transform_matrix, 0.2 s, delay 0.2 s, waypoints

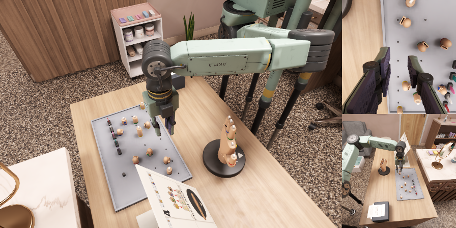R 651 202 129, 0 0 -100, 100 -7 0, 25. Base. Camera 815 594 658, -30 -61 -74, -88 47 -3
matrix: 0.069 0.998 -0.001 0.651 0.998 -0.069 0.000 0.202 0.000 -0.001 -1.000 0.129; gripper: 0.025
base: 0.000 0.000 0.000

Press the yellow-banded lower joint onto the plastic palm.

matrix: -0.166 0.986 0.006 0.690 0.986 0.166 -0.004 0.115 -0.005 0.006 -1.000 0.102
